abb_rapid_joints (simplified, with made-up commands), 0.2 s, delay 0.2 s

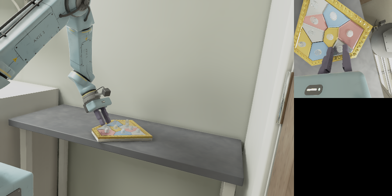R joints 25 38 30 118 -87 71 -49, 489 -134 46, -8 -58 -81, -99 14 0, 24. Torso joints 424. Camera -265 -555 329, 93 31 -20, 34 -94 9
MoveAbsJ [25.3,37.8,29.9,118.1,-86.9,71.5,-49.4], v10, fine, tool0;
g_MoveTo 24.3;
Set_torso [424.3];

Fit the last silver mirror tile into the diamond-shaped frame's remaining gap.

MoveAbsJ [21.8,31.0,30.5,118.9,-87.1,74.8,-57.0], v200, fine, tool0;
g_MoveTo 50.3;
